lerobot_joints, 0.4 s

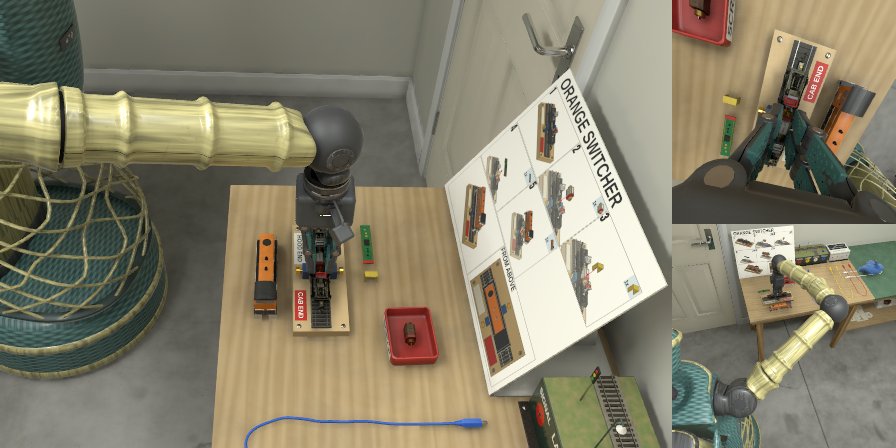R joints 131 49 41 94 115 74 -73, 780 -400 885, 0 0 -100, -98 -22 0, 15. Torso joints 474. Camera 871 -1079 1715, -7 67 -74, 98 18 7
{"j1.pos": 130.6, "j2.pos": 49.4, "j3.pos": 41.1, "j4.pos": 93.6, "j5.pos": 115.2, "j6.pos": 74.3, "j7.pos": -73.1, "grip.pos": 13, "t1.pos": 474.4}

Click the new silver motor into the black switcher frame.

{"j1.pos": 129.6, "j2.pos": 49.4, "j3.pos": 40.9, "j4.pos": 93.6, "j5.pos": 114.7, "j6.pos": 73.3, "j7.pos": -73.0, "grip.pos": 0, "t1.pos": 474.2}
